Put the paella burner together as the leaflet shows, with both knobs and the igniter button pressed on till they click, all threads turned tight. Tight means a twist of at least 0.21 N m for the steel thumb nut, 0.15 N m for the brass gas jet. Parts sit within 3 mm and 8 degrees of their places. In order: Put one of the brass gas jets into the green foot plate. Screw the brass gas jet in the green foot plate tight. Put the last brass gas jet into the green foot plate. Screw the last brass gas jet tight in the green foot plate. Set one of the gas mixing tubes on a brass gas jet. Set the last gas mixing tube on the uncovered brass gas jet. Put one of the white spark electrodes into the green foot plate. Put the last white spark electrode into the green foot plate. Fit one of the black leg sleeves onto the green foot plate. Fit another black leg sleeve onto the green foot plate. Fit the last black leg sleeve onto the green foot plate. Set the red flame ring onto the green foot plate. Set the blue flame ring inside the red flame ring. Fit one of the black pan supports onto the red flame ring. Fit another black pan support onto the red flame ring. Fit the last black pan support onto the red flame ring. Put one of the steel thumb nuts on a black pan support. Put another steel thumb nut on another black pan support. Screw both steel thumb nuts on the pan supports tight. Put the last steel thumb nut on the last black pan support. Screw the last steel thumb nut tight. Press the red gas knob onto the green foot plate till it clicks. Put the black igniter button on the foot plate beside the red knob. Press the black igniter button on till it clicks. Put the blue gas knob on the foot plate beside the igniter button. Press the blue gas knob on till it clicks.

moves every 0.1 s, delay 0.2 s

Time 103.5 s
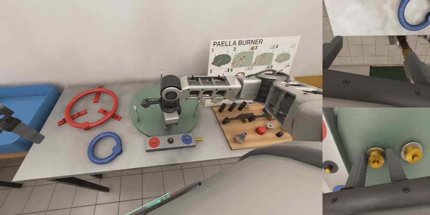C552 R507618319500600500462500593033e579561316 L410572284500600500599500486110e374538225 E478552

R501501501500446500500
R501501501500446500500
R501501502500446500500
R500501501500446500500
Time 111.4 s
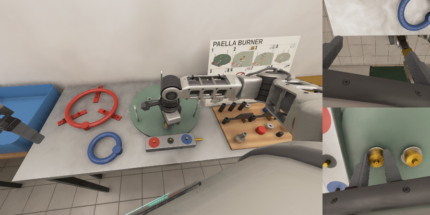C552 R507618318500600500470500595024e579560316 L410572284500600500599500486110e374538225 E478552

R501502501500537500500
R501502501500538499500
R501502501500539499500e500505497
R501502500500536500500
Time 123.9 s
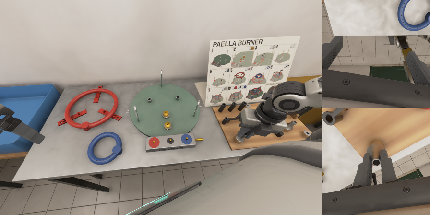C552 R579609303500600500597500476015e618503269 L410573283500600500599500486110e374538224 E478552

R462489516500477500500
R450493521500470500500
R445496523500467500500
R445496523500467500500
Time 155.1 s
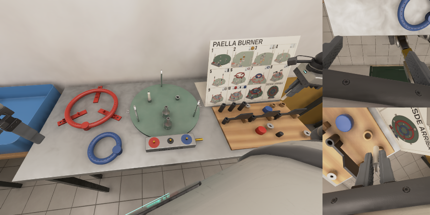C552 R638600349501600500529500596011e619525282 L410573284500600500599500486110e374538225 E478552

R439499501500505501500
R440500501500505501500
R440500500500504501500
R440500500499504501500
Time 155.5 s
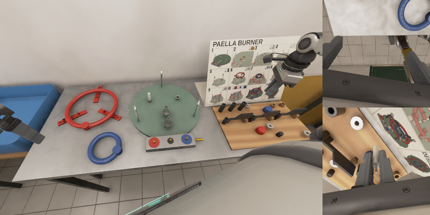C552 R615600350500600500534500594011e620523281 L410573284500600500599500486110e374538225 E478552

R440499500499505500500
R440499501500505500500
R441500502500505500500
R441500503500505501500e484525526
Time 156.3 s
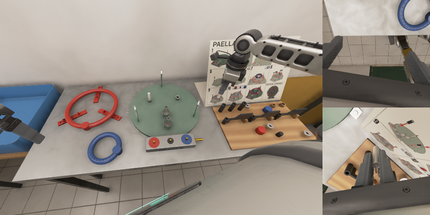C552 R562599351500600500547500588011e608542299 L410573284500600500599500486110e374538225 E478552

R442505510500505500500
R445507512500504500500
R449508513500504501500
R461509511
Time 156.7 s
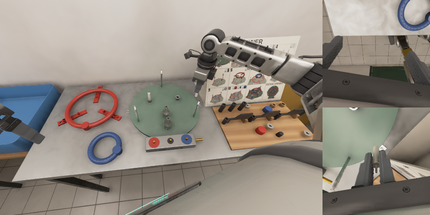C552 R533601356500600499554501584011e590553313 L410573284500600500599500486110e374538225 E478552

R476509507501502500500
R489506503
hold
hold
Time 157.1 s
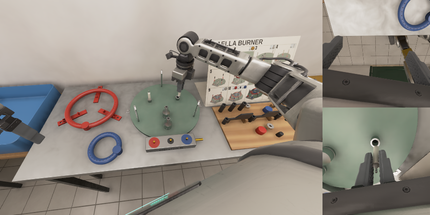C552 R521605359500600500556500583011e580556318 L410573284500600500599500486110e374538225 E478552

hold
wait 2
R500502500
R501503500
R501504500
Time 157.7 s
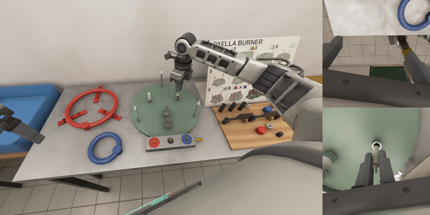C552 R521605359500600500556500583011e580556318 L410573284500600500599500486110e374538225 E478552

R501504501
R500504500
R500505500
R500505500
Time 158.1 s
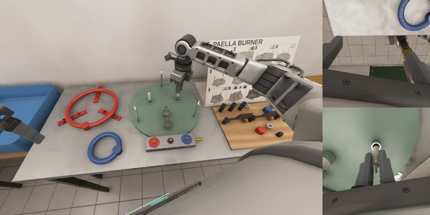C552 R522607359500600500556500583011e580557317 L410573284500600500599500486110e374538225 E478552

R500505500
R500505500
R500505500
R500505500
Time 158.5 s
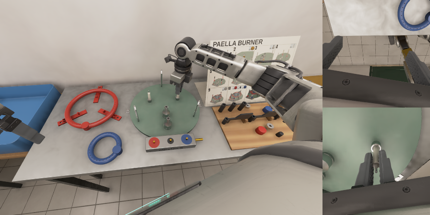C552 R522609359500600500556500583011e580558317 L410573284500600500599500486110e374538225 E478552

R500505500
R500505500
R500504500
R500503500
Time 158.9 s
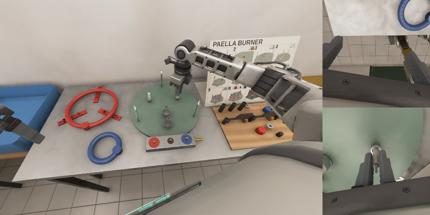C552 R522611360500600500556500583011e580558317 L410573284500600500599500486110e374538225 E478552

hold
hold
R500501500499500500512
hold
hold
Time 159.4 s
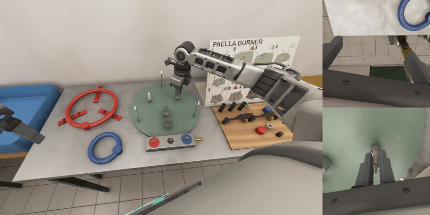C552 R522612360500600500556500583011e579559317 L410573284500600500599500486110e374538225 E478552

hold
hold
hold
hold
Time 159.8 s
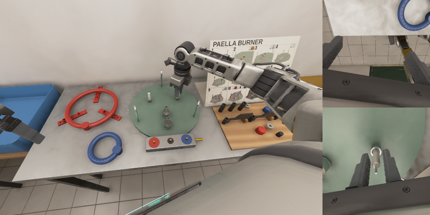C552 R522612360500600499556501583023e579559317 L410573284500600500599500486110e374538225 E478552

R500491500
R500482500
R500473500
R501469500500500500514
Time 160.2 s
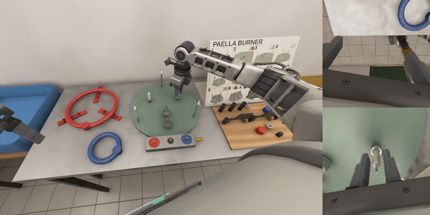C552 R521609359500600499556501583023e579557317 L410573284500600500599500486110e374538225 E478552

R507472498
R515479494
R528489489
R540499485e537490481
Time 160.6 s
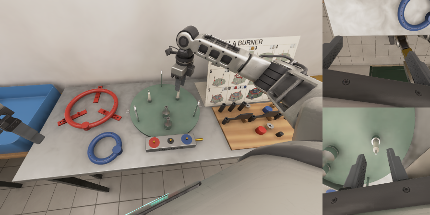C552 R525596358500600499556501583037e583553317 L410573284500600500599500486110e374538225 E478552

R547506483e544485474
R551510481e544484469
R553511480
R552511480
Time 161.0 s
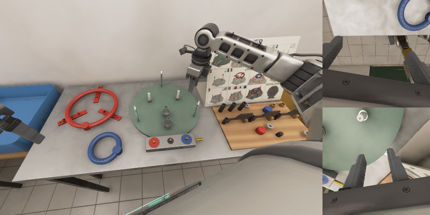C552 R545598351500600499556501583037e601547306 L410573284500600500599500486110e374538225 E478552

R550511481
R546512483
R535512487
R523511492
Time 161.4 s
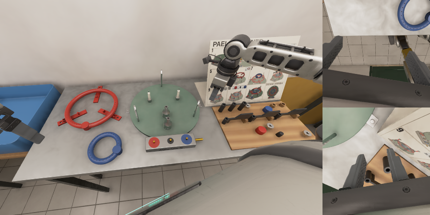C552 R567603343500600499556501583037e615536291 L410572284500600500599500486110e374538225 E478552

R511506496
R503502499
hold
hold
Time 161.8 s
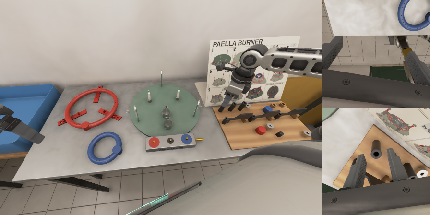C552 R573606340500600499556501583037e617532287 L410572284500600500599500486110e374538225 E478552

R500510500501500500500
R500519500
R500518500
R500511500
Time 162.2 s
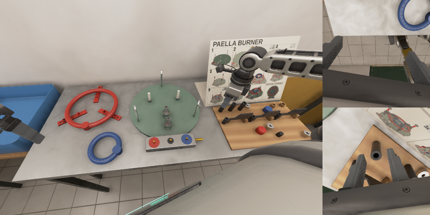C552 R573610340500600500556500583037e617533288 L410572284500600500599500486110e374538225 E478552

hold
hold
R500500500500500499477
hold
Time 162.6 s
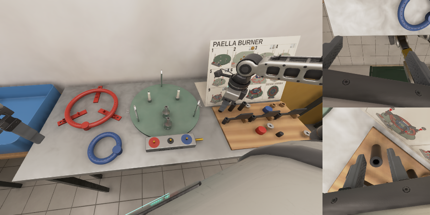C552 R573613340500600500556500583037e617534288 L410572284500600500599500486110e374538225 E478552

R500500500500500500500
hold
hold
R500500500500500500493
R500500500500500500504
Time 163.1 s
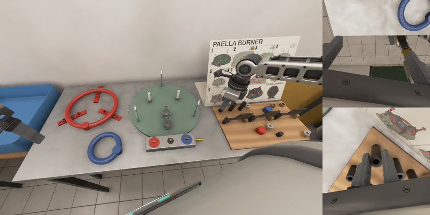C552 R573613340500600500556500583019e617534288 L410572284500600500599500486110e374538225 E478552

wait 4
R500491500
R500482500
R496477502
R489475506
R475475516
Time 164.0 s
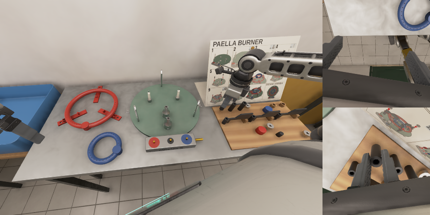C552 R572607340500600500556500583019e617532288 L410572284500600500599500486110e374538225 E478552

R461476525
R451479530
R448482532e458526544
R447484533
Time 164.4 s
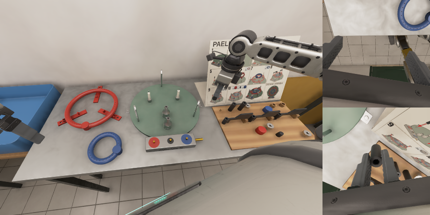C552 R557596350500600500556500583019e608543300 L410572283500600500599500486110e374538225 E478552

R447484533
R446484532
R446483532
R447484532
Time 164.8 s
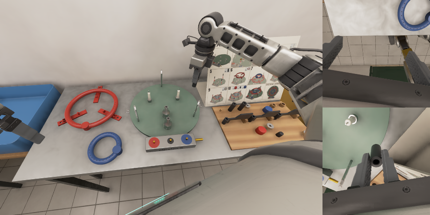C552 R533589365500600499556500583019e585549317 L410573284500600500599500486110e374538225 E478552

R447485532
R450487530
R454490528
R464498523
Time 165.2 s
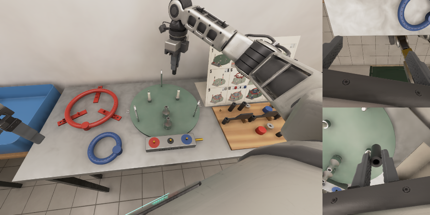C552 R510582378501600499556501583019e558544327 L410573283500600500599500486110e374538225 E478552

R475504516
R488505509
hold
hold
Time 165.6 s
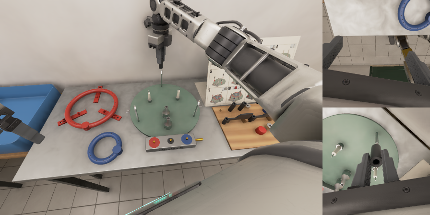C552 R499582385501600500556500583019e541538328 L410573284500600500599500486110e374538225 E478552

hold
hold
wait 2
R501502499
R502503498
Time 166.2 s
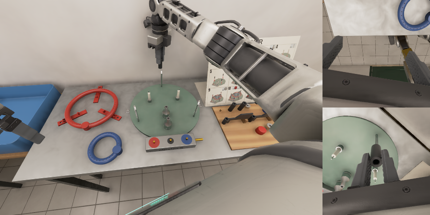C552 R499582386500600500556500583019e541538328 L410573284500600500599500486110e374538225 E478552

R503502498
R503502498
R503502498
R502503498
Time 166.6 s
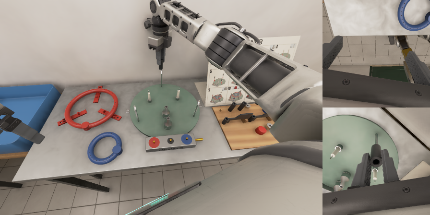C552 R500584385500600500556500583019e543540328 L410573284500600500599500486110e374538225 E478552

R501503499
R500504500
R500504500
R500504500
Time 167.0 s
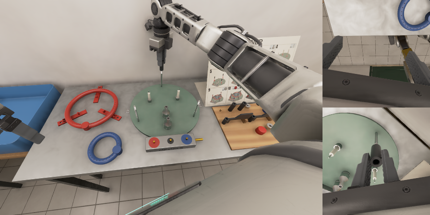C552 R501585384500600500556500583019e544541328 L410573284500600500599500486110e374538225 E478552

R500504500
hold
R499501500
hold
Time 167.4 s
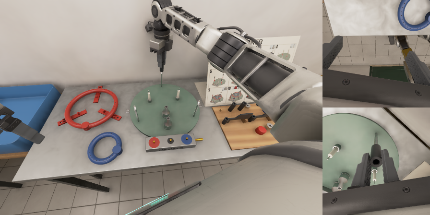C552 R501587384500600500556500583019e544542328 L410573284500600500599500486110e374538225 E478552

hold
hold
R500512500
R500524500
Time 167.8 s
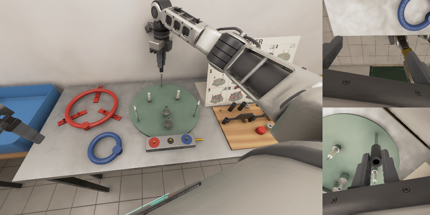C552 R500587384500600500556500583019e544542328 L410573284500600500599500486110e374538225 E478552

R500529500
R500527500
R500527500
R500528500
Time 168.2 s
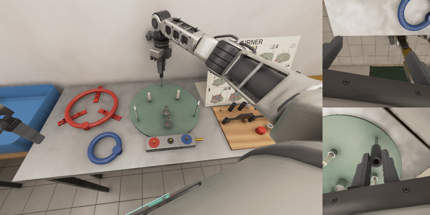C552 R500600384500600500556500583019e543547327 L410573284500600500599500486110e374538225 E478552

R500528500
R500526500
R500518500
R500510500
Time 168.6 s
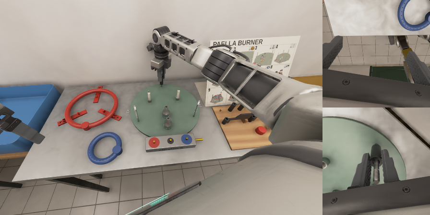C552 R500611384500600500556500583019e541551325 L410573284500600500599500486110e374538225 E478552

R500504500
hold
hold
R500501500500500500511
hold
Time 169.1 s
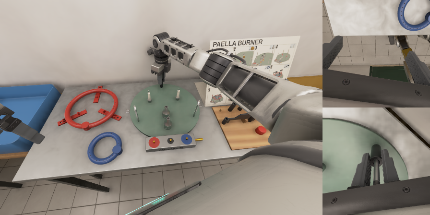C552 R500613384500600500556500583019e541552325 L410573284500600500599500486110e374538225 E478552

hold
hold
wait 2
R500490500
R500479500e507490504
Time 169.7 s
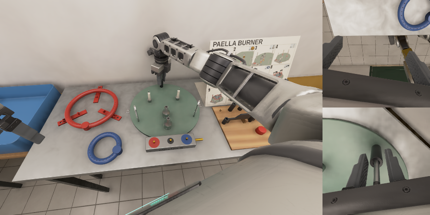C552 R500613384500600500556500583030e541553325 L410573284500600500599500486110e374538225 E478552

R501466499
R503457498
R504455498
R505461496500500500507
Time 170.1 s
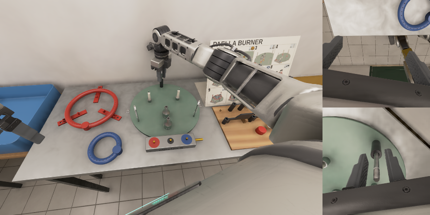C552 R501599384500600500556500583030e545547327 L410573284500600500599500486110e374538225 E478552

R514475489
R525489481
R538502474
R546509468e561512486
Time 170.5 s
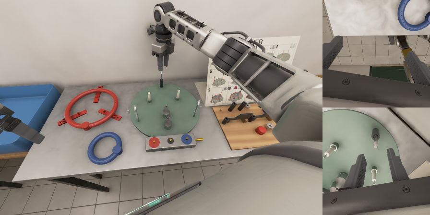C552 R506588380500600501556499583037e556546327 L410573284500600500599500486110e374538225 E478552

R551513466499500500500e563509480
R553513467
R554513469
R555514470
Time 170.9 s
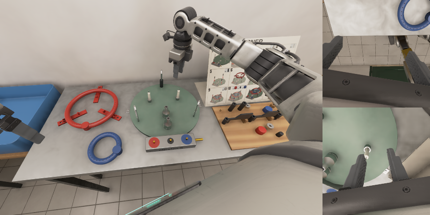C552 R526591367500600501556499583037e582550318 L410572284500600500599500486110e374538225 E478552

R556514472
R556512474
R557512476
R557512478
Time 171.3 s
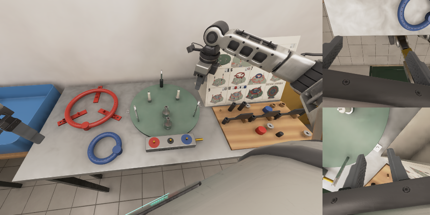C552 R550597354500600501556499583037e605545302 L410572284500600500599500486110e374538225 E478552

R556513480
R553513482
R542512488
R528511493
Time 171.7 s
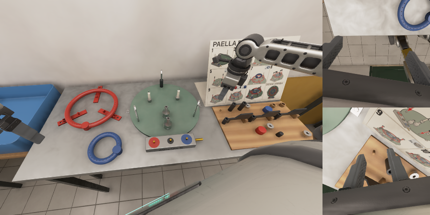C552 R575602344500600500556500583037e618530286 L410572284500600500599500486110e374538225 E478552

R513507497
R504503499
hold
hold
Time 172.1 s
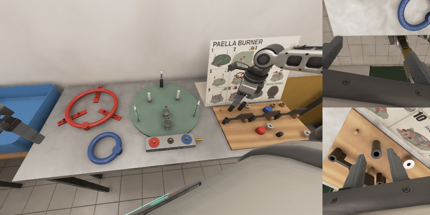C552 R585606342500600500556500583037e619526283 L410573284500600500599500486110e374538225 E478552

R500510499
R500519499
R500517500499500501500
R500510500
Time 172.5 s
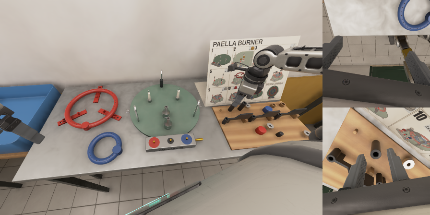C552 R585610341500600500556500583037e619527284 L410573284500600500599500486110e374538225 E478552

R500505500500500500500
R500501500
hold
R500500500500500500477
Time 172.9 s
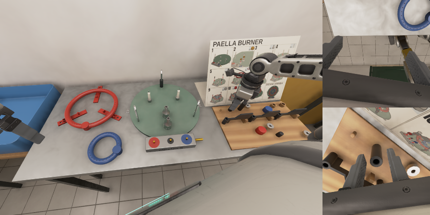C552 R585613341500600499556501583037e619529285 L410572284500600500599500486110e374538225 E478552

hold
hold
hold
hold
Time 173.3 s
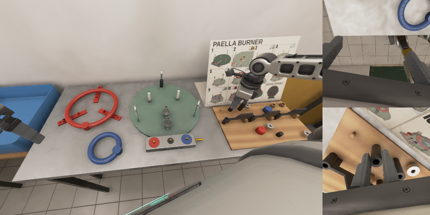C552 R585613341500600499556501583019e619529285 L410573284500600500599500486110e374538225 E478552

R500500500500500500493
R500500500500500500504
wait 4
R500492500
R500484500
R498479500
R492477500500499500500
R478475501500497500500
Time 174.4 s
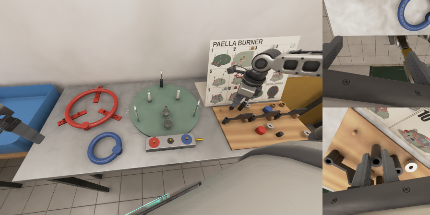C552 R585606341500600500556501583019e619526283 L410572284500600500599500486110e374538225 E478552

R463474501500495500500
R452477500500494500500
R446480499500493500500
R444481498500493500500e479530531
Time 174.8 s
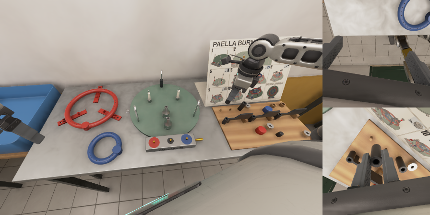C552 R570596341500600500550500586019e617531288 L410572284500600500599500486110e374538225 E478552

R445482497500493500500e474528533
R447484496500493500500e469524534
R448487495500493500500
R446490495500493501500
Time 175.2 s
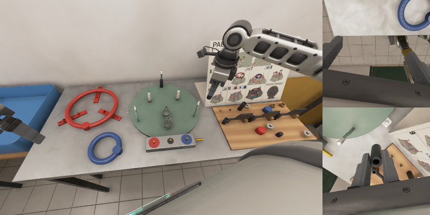C552 R546589340500600500541500591019e606544302 L410573284500600500599500486110e374538225 E478552

R444493493499492501500e459508532
R443494492500492500500e457495532
R442494491500493500500e455489530
R442494489500493501500e455485526
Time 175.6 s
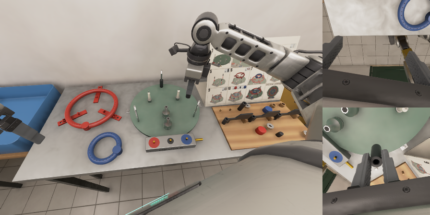C552 R518585337500600500529500596019e588547316 L410573284500600500599500486110e374538225 E478552

R443494488500492501500e453488521
R444494487500492501500e451488517
R444495486500492501500e450488513
R445495486500493500500e448492508
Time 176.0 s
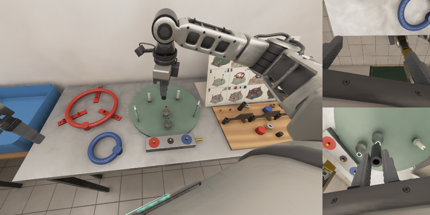C552 R496583332500600499519501598019e567542326 L410573284500600500599500486110e374538225 E478552

R449497486500494500500e450497503
R461501488500495501500e463500500
R475504492500496501500e477501499
R488503496
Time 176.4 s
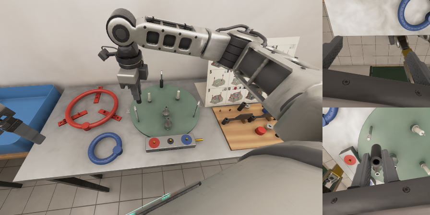C552 R475582326500600499509501600019e546540328 L410573284500600500599500486110e374538225 E478551

hold
hold
hold
hold
